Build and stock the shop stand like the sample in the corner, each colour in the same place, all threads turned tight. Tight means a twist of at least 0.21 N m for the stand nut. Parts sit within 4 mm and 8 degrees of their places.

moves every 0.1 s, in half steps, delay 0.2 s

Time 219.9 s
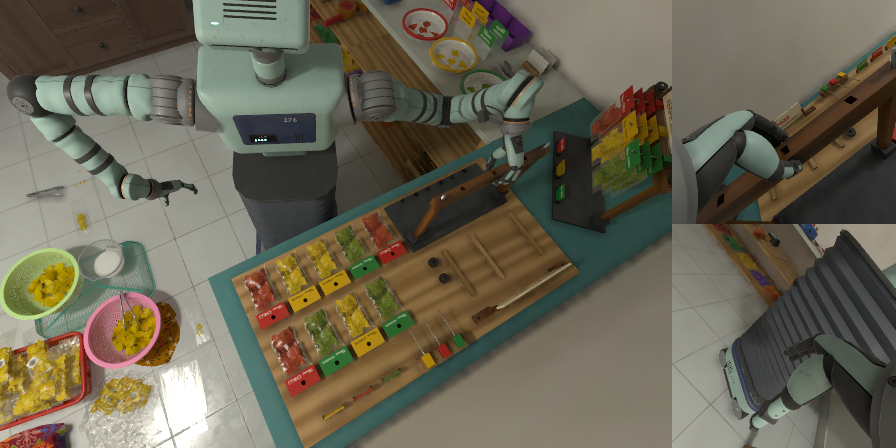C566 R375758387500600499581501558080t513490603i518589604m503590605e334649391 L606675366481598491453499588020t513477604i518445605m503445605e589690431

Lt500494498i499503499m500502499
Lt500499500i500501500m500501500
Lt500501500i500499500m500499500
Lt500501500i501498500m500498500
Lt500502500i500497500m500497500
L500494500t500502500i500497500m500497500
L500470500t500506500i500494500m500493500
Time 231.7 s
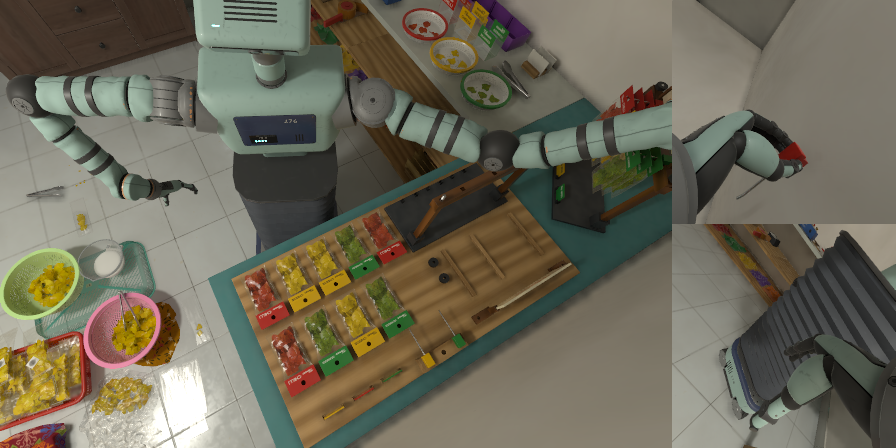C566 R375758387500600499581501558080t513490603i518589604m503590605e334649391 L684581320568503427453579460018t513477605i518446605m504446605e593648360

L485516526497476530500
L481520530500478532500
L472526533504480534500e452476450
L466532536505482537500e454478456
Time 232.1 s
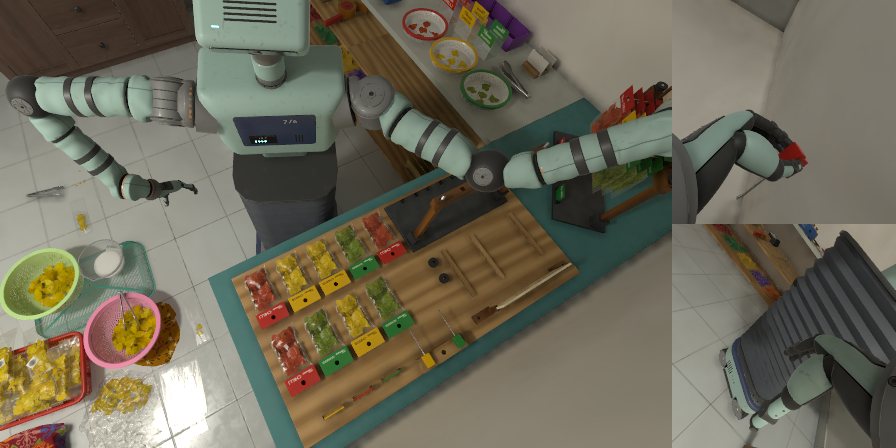C566 R375758387500600499581501558080t513490603i518589604m503590605e334649391 L683585325579515440448568448018t513477605i518446605m504446605e584645347

L461538538506484538500
L457544540509488537500
L452550544511490538500
L449556550511490538500
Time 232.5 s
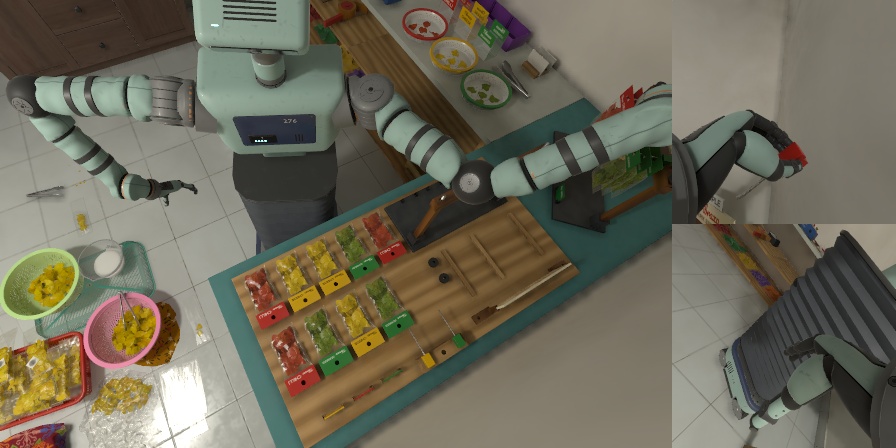C566 R375758387500600499581501558080t513490603i518589604m503590605e334649391 L675596334577542452437554444018t513477605i518446605m504446605e574642339

L446560555512492536500
L445566557512496536500
L444568556512498536500t501493498i500503499
L444570556513498535500
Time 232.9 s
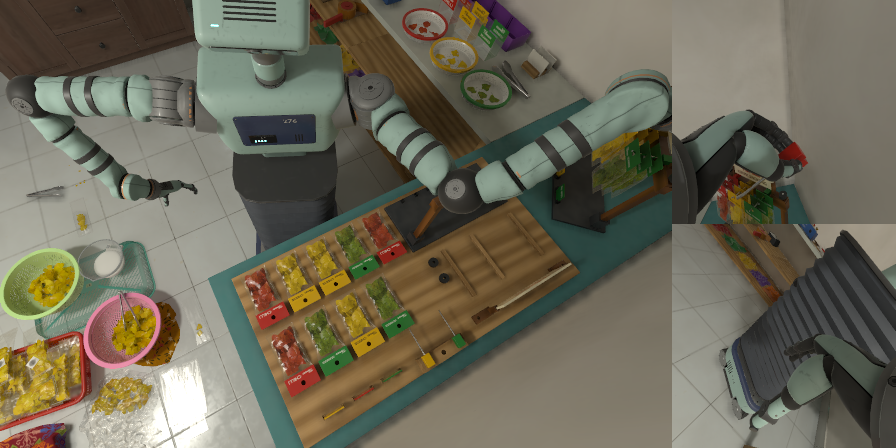C566 R375758387500600499581501558080t513490603i518589604m503590605e334649391 L665609344568562460428542444018t513477605i518446605m504446605e566642333

L444570556514498533500
L444570556514500533500
L445572557511502534500
L445572557512502532500
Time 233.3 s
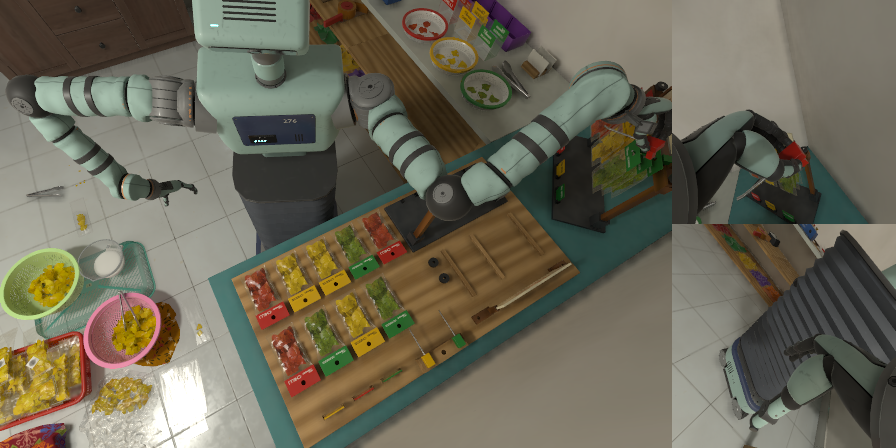C566 R375758387500600499581501558080t513490603i518589604m503590605e334649391 L651627358548582468419527448018t514476604i518445605m504446605e561642330

L445572557512502532500
L446572555512502532500
L446572555511502529500
L447568553511502529500e504522500
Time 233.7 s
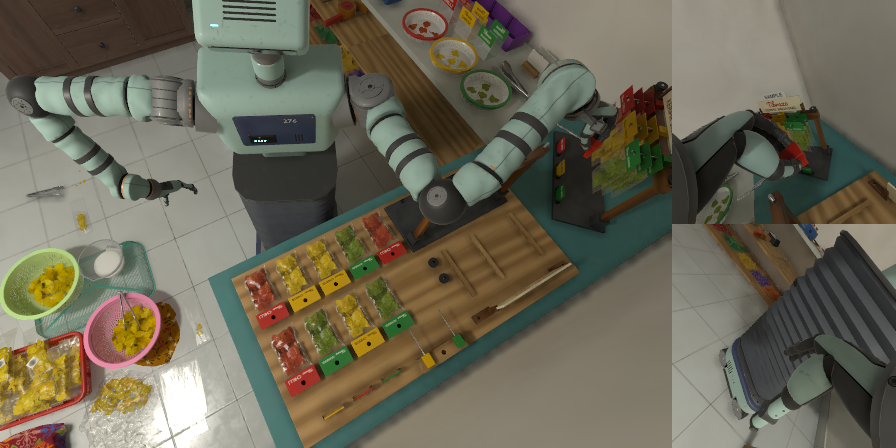C566 R375758387500600499581501558080t513490603i518589604m503590605e334649391 L640642368530592474414514451018t514476604i518445605m504446605e559644329

L456554542509502525500
L469536531506502517500
L483516518504502509500
Lt501495499i500503500
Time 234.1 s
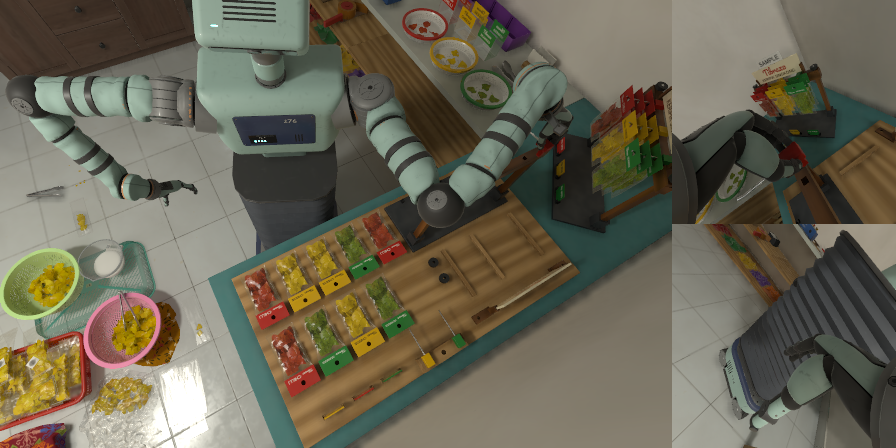C566 R375758387500600499581501558080t513490603i518589604m503590605e334649391 L629656378512597481412502453018t514476604i518445605m504446605e560648329

Lt501496499i500502500
L502498501t500496499
hold
hold
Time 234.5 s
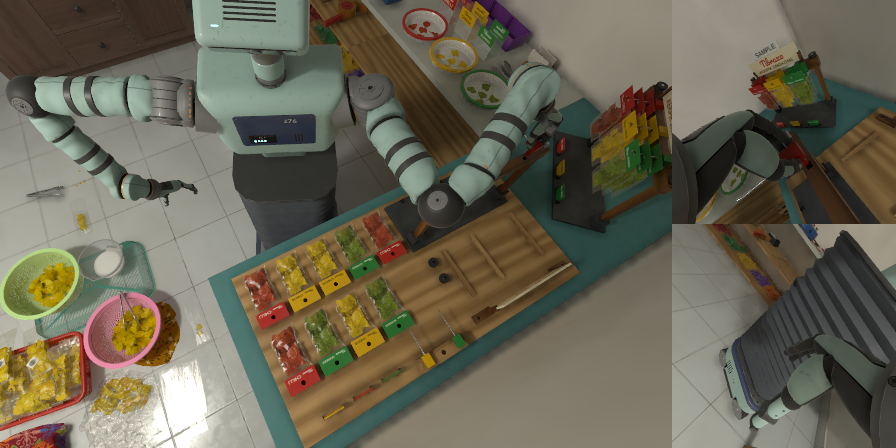C566 R375758387500600499581501558080t513490603i518589604m503590605e334649391 L627658379510598482412500453019t514477604i518445605m504446605e560648330

L501510503500502500500
L502522501500504500500
L502522501499504497500
L501518503
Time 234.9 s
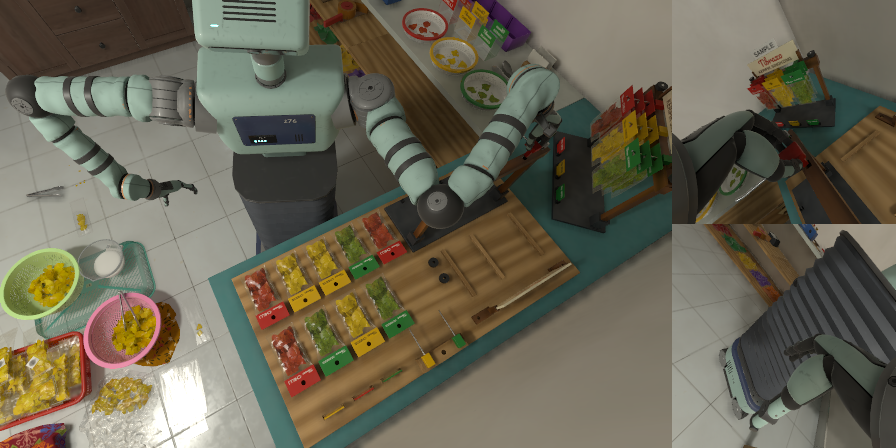C566 R375758387500600499581501558080t513490603i518589604m503590605e334649391 L627661379510598482411500455019t514477604i518445605m504446605e560649329

L501508503500500500500
hold
hold
L501512503499502502500
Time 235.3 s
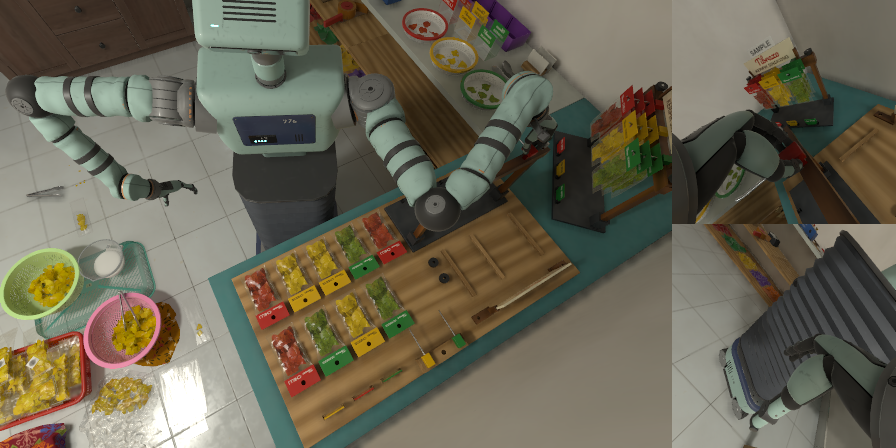C566 R375758387500600499581501558080t513490603i518589604m503590605e334649391 L627663379510598482411501455019t514477604i518445605m504446605e559651329

L502526501501502503500
L502524501502502501500
L501518503
hold
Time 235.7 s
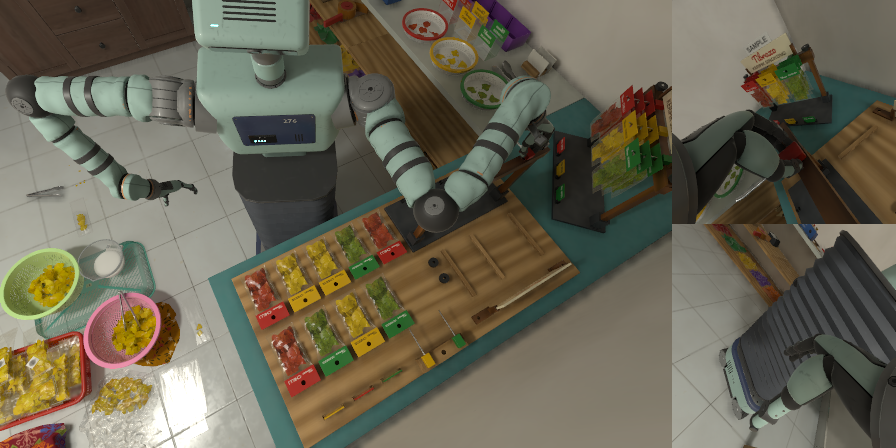C566 R375758387500600499581501558080t513490603i518589604m503590605e334649391 L628667379509598482410500456019t514477604i518445605m504446605e559654329

hold
hold
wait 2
L500500500
hold
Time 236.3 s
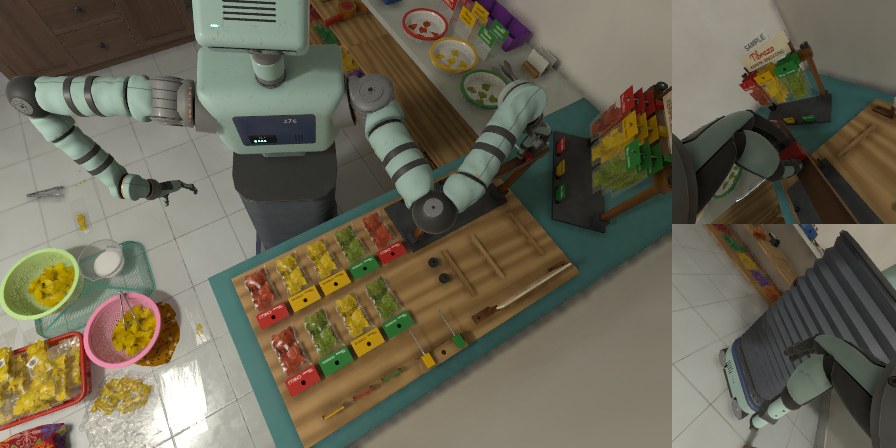C566 R375758387500600499581501558080t513490603i518589604m503590605e334649391 L628669379509598482410500456019t514477604i518445605m504446605e559654329

L501500503
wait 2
Lt499496499m500502499
Lt500499500i500501500m500501500
Lt500501500i500499500m500499500
Lt500501500i500498500m500498500
Lt500502500i500497500m500497500
L502496501t500503500i500497500m500497500
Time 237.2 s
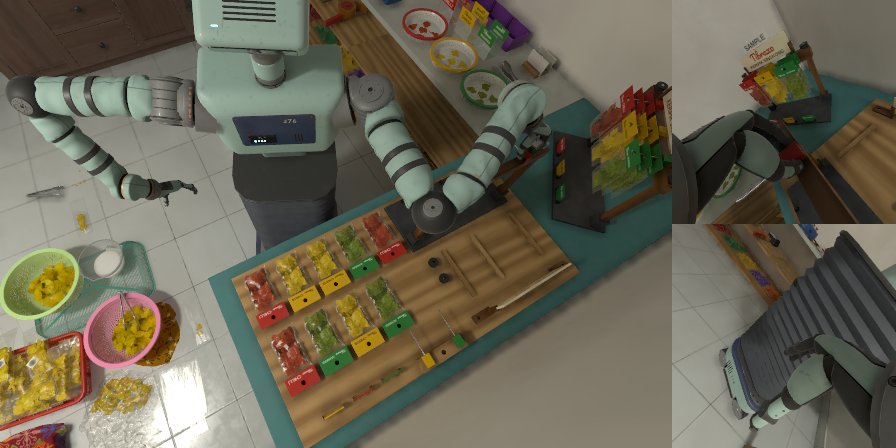C566 R375758387500600499581501558080t513490603i518589604m503590605e334649391 L627669379509598482410500456021t514478605i518444605m504445605e559655329

L502472501t500506500i500494500m500492501
L499450497500504500500t499505500m500493500
L497460477500516500500i500496500
L494484458503530499500
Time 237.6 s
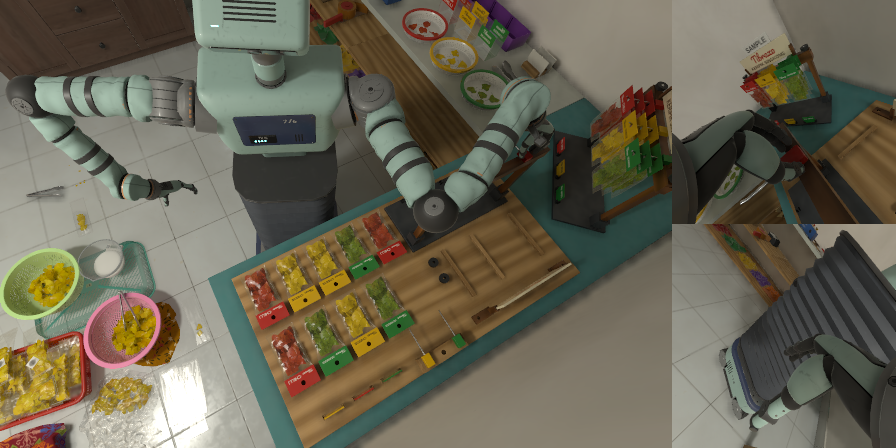C566 R375758387500600499581501558080t513490603i518589604m503590605e334649391 L627663379509598482409500458031t514483605i518439605m504439605e559651329

L491502447503536499500e474502490
L491508442503538499500
L493510443503538499500
L492512445501538498500
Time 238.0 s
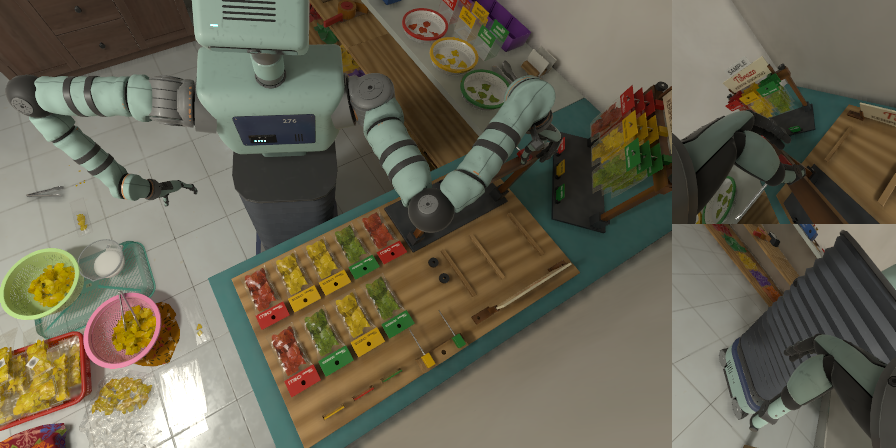C566 R375758387500600499581501558080t513490603i518589604m503590605e334649391 L625663366504599483401502485035t513484605i518437605m504437605e554649327

L490512444501538498500
L487512445501536498500
L487512445503536499500
L488512443503538499500
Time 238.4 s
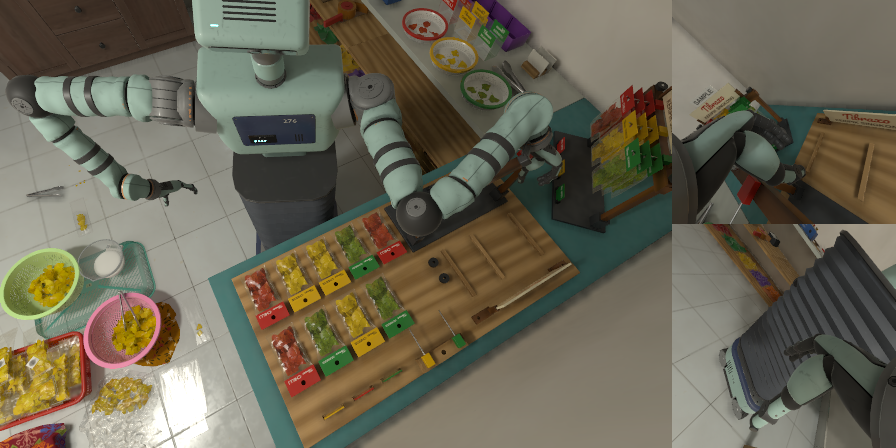C566 R375758387500600499581501558080t513490603i518589604m503590605e334649391 L623666354501599484401503510035t513484605i518437605m504437605e547649325

L488514443501538498500
L486514444501536498500
L486514444501536498500
L486516444502538497500
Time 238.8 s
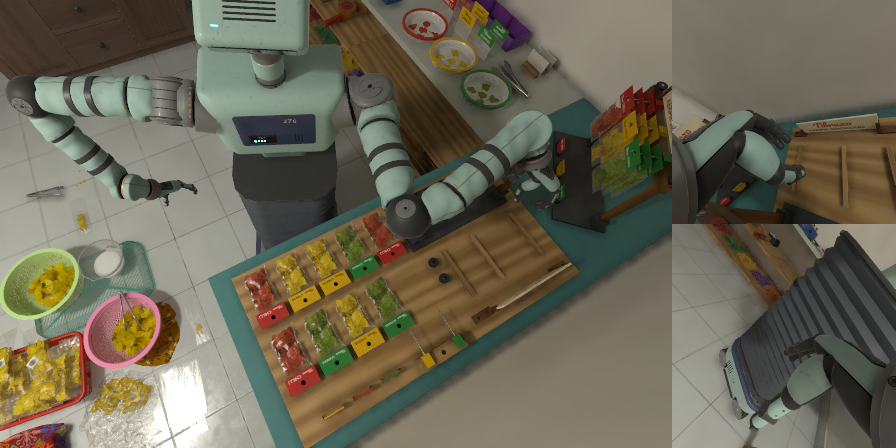C566 R375758387500600499581501558080t513490603i518589604m503590605e334649391 L619670339498599487409504541035t513484605i518437605m504437605e542650324

L483516445502538497500
L483516445501536498500
L482516446499536497500
L482518446500538496500e487514499
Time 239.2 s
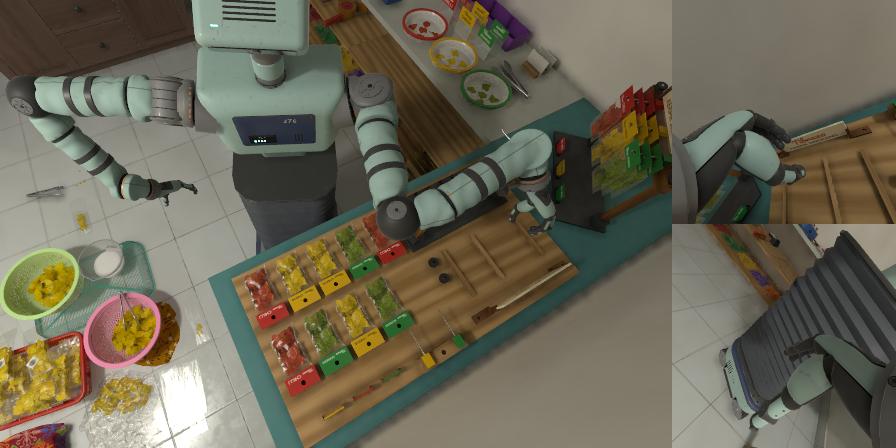C566 R375758387500600499581501558080t513490603i518589604m503590605e334649391 L615674327497599490425504566035t513484605i518437605m504437605e538650323

L480518445500538496500
L479520447502536497500
L478520449502536497500
L476520448500536496500
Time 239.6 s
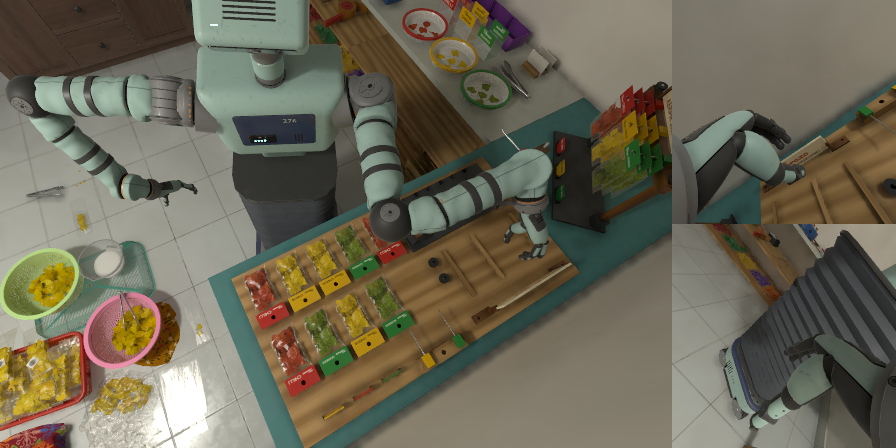C566 R375758387500600499581501558080t513490603i518589604m503590605e334649391 L611678316498600492444506582035t513484605i518437605m504437605e535653323

L476520448500536496500
L477522451500538496500
L476524450498538495500
L475524451498536495500
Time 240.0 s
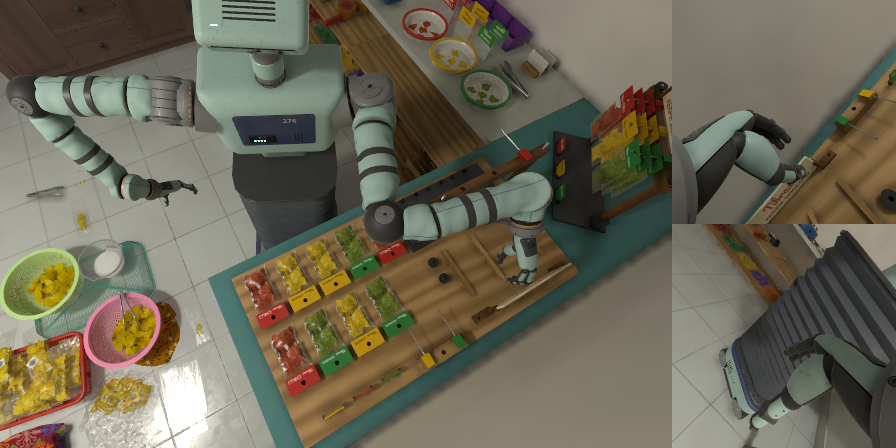C566 R375758387500600499581501558080t513490603i518589604m503590605e334649391 L606683304499600494469506595035t513484605i518437605m504437605e532655323

L474526453498536495500
L474526453498536495500
L471526454499536493500
L470526456499536493500
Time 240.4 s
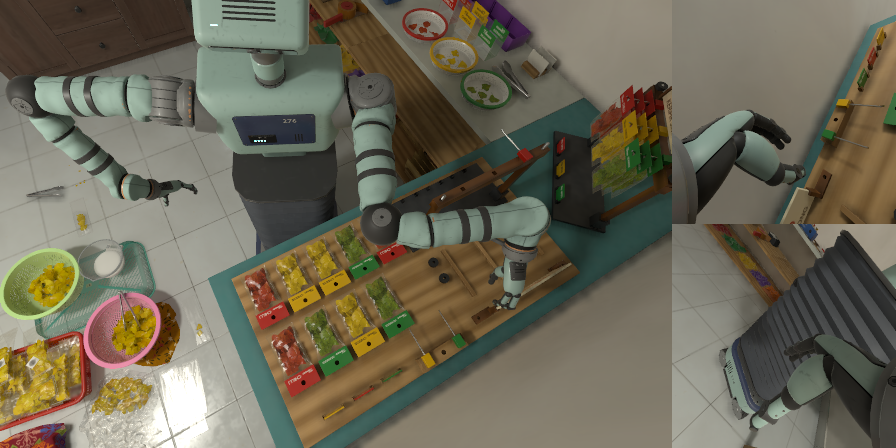C566 R375758387500600499581501558080t513490603i518589604m503590605e334649391 L600689292502600493497507600035t513484605i518437605m504437605e531658323

L470528456498536495500
L469528457498538495500
L468528459498538495500
L470528460498536495500
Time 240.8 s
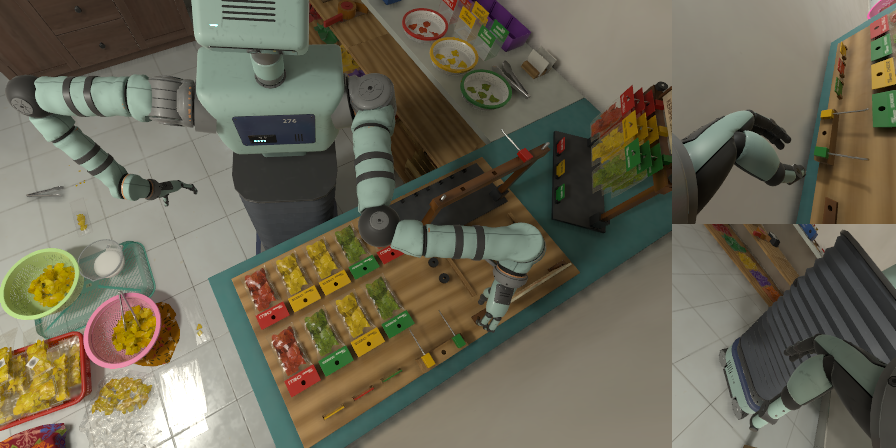C566 R375758387500600499581501558080t513490603i518589604m503590605e334649391 L593696282505600492526506596035t513484605i518437605m504437605e531662324

L469526462497536494500
L466526463497536494500
L465528464498536492500
L465528464498536492500
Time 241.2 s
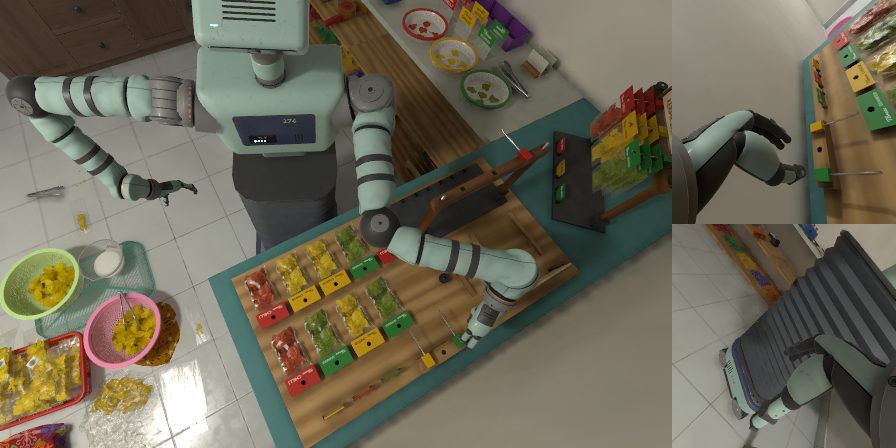C566 R375758387500600499581501558080t513490603i518589604m503590605e334649391 L585703272507599490553505585035t513484605i518437605m504437605e532666324

L464528466497536494500
L464526471497536494500
L463526472497536494500
L465524473497534494500
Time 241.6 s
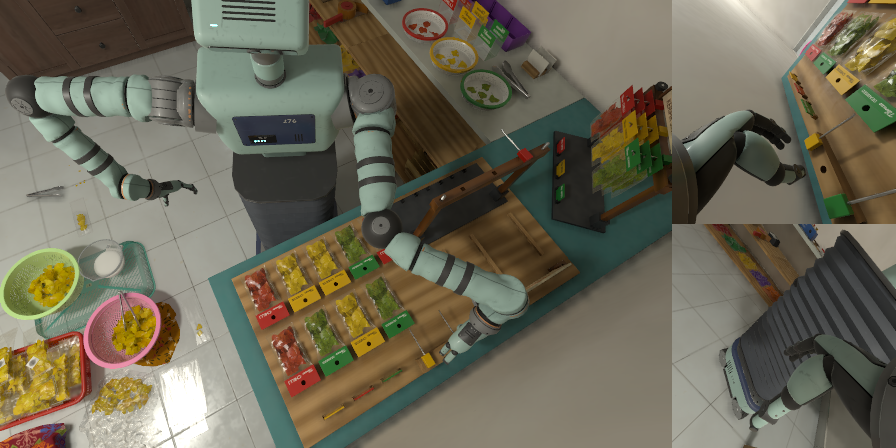C566 R375758387500600499581501558080t513490603i518589604m503590605e334649391 L577709264510599486574502567035t513484605i518437605m504437605e534669325

L472518480496528495500
L480514487497520498500
L491506495498510499500
hold
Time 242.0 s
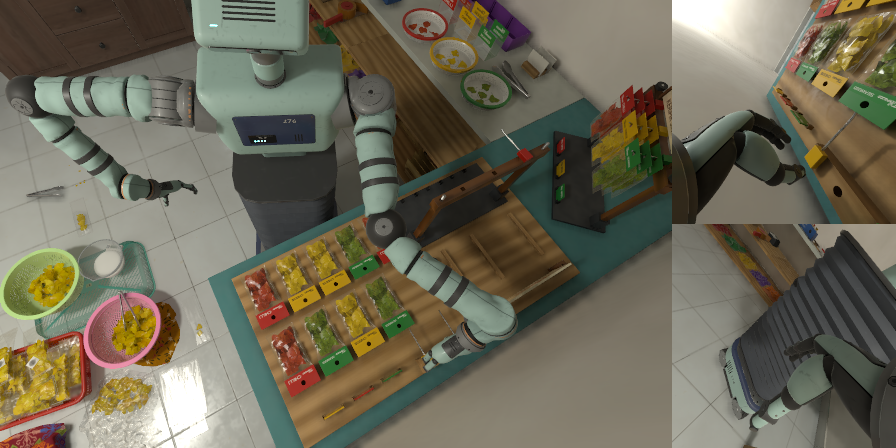C566 R375758387500600499581501558080t513490603i518589604m503590605e334649391 L570714259510598482587500549035t513484605i518437605m504437605e537671326

L501496503
hold
hold
hold
L501496503
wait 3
L503516504
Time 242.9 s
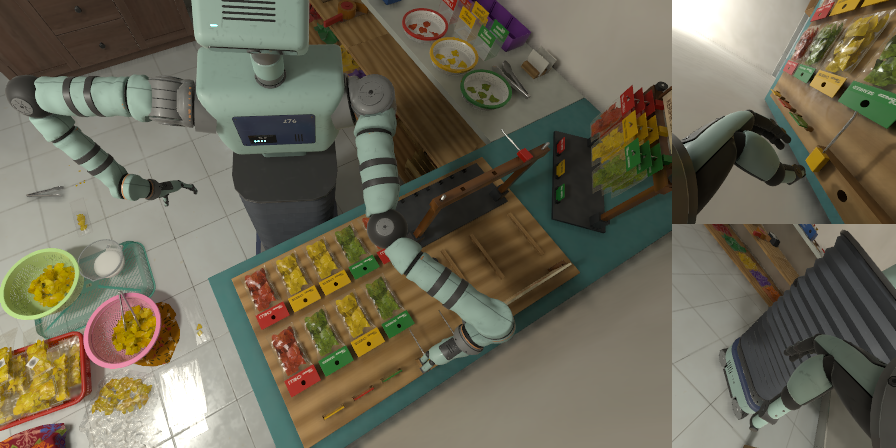C566 R375758387500600499581501558080t513490603i518589604m503590605e334649391 L570714259510598482587500548035t513484605i518437605m504437605e537671326

L503536502
L503544502
L503544502498498499500t499496500i500503500m500502500
L503538504i500505500m500504500
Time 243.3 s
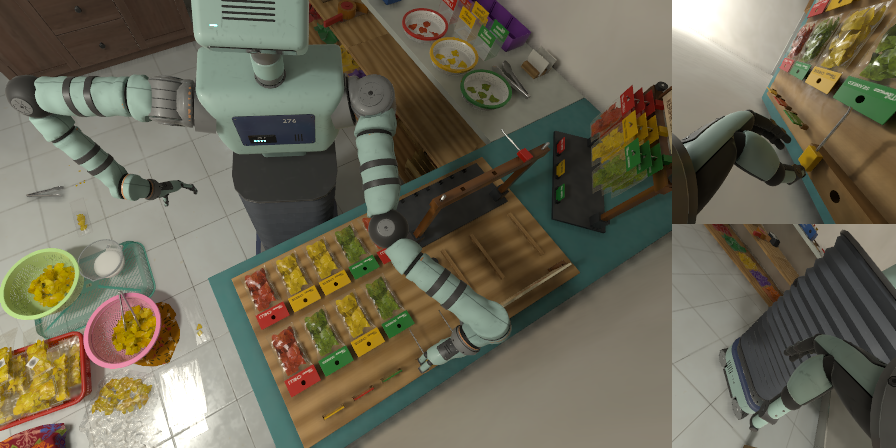C566 R375758387500600499581501558080t513490603i518589604m503590605e334649391 L570721259510598482588500548035t513484605i518437605m504437605e539674327

L501526503t500494500i500505500
L501512503500500500500t500495500i500505500m500504500
Lt500495500i500505500m500504500
Lt500496500i500506500m500504500
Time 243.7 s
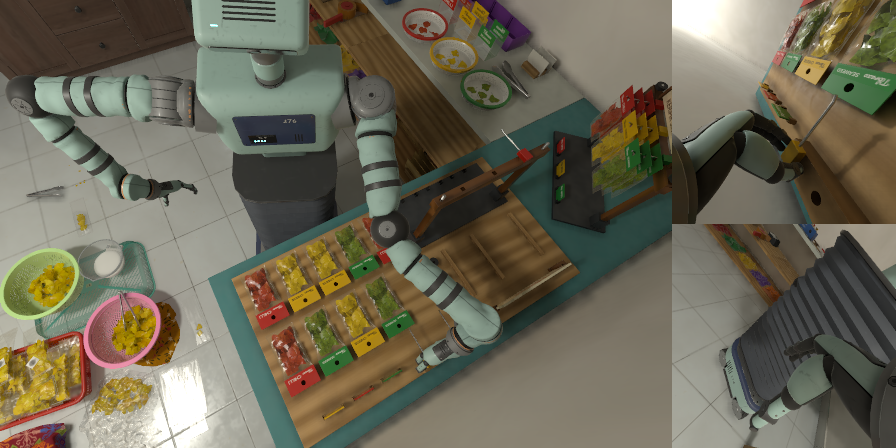C566 R375758387500600499581501558080t513490603i518589604m503590605e334649391 L571728259510598482587500549025t513479605i518442605m504441605e540678329

Lt500496500i500506500m500504500
Lt500501500i500501500m500504501
Lt500498499i500503499m499500500
Lt500493498i500506498m500500499
Lt501491498i500507498m500500499
